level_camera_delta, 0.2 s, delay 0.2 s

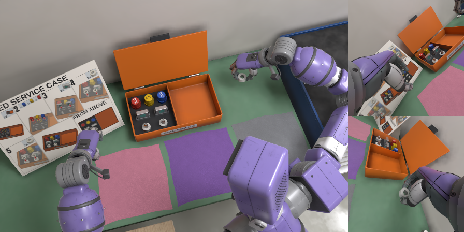R 229 1184 697, 0 100 0, -95 0 32, 25, tips 15 27 124, 24 66 125, 7 67 125, -10 42 56. L -273 1098 391, 0 98 17, -1 17 -98, 37, tips 15 -20 124, 21 -73 126, 4 -73 125, -12 -73 121. Base. Camera 1300, -2 91 41, 100 3 0

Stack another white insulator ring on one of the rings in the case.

R438500471499501501486t501513497i499493498m500493497r500500500 L500500500500500500499t500500500 B500500500
